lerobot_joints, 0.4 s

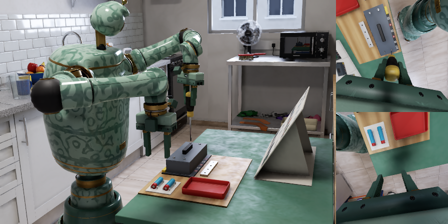R joints 117 73 -103 121 -119 109 -72, 417 -338 177, 0 1 -100, 99 -11 0, 50. L joints 125 33 -102 115 -97 98 -77, 412 102 234, -3 -4 -100, -80 59 0, 29. Torso joints 275. Base. Camera 768 -1375 568, -28 93 -24, 96 28 -3
{"right_j1.pos": 117.2, "right_j2.pos": 72.8, "right_j3.pos": -103.4, "right_j4.pos": 120.6, "right_j5.pos": -119.1, "right_j6.pos": 108.9, "right_j7.pos": -71.6, "right_grip.pos": 46, "left_j1.pos": 125.4, "left_j2.pos": 32.8, "left_j3.pos": -102.1, "left_j4.pos": 115.3, "left_j5.pos": -97.4, "left_j6.pos": 97.5, "left_j7.pos": -77.4, "left_grip.pos": 26, "t1.pos": 275.2, "forward.pos": 0.0, "left.pos": 0.0, "turn_left.pos": 0.0}

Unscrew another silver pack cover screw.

{"right_j1.pos": 117.2, "right_j2.pos": 72.8, "right_j3.pos": -103.4, "right_j4.pos": 120.7, "right_j5.pos": -119.1, "right_j6.pos": 108.9, "right_j7.pos": -71.6, "right_grip.pos": 46, "left_j1.pos": 127.0, "left_j2.pos": 31.1, "left_j3.pos": -104.2, "left_j4.pos": 114.3, "left_j5.pos": -96.1, "left_j6.pos": 97.9, "left_j7.pos": -131.5, "left_grip.pos": 17, "t1.pos": 275.2, "forward.pos": 0.1, "left.pos": -0.1, "turn_left.pos": 0.0}
